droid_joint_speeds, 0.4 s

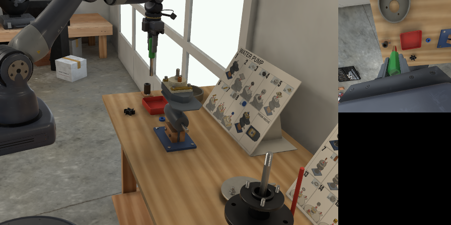R joints -17 58 36 0 87 18, 658 182 235, -2 -1 -100, -2 -100 1, 25. Torso joints 501. Base. Camera -101 -1210 700, 47 77 -43, 86 -51 4

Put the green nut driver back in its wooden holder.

[-0.15, 0.30, -0.24, 0.01, -0.06, 1.42, 1.00, 0.000, 0.000, 0.000, 0.000]
